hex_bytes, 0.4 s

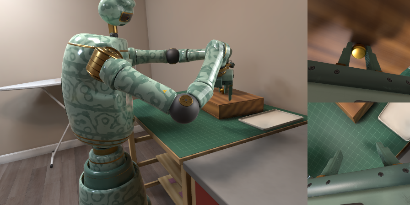R 257 243 887, 12 93 34, 94 0 -33, 80. L 365 285 1170, 0 100 -1, 42 -1 -91, 31. Base. Camera 1164, -2 26 96, 100 8 0

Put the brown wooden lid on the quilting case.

80080080080080080045B8027FF7BB7FC7F07FE74D800800800
